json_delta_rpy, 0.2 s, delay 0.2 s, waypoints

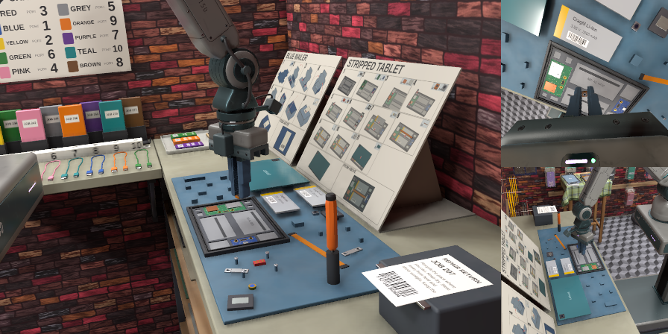R 534 116 65, -2 4 -100, 54 -84 -5, 10. Base. Camera 406 -747 359, 17 95 -28, 98 -19 -8

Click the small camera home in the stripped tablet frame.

{"arm": {"position": {"x": -63.6, "y": 62.6, "z": -9.3}, "rotation": {"roll": 0.8, "pitch": 0.9, "yaw": -23.0}, "grip": 0.08}}
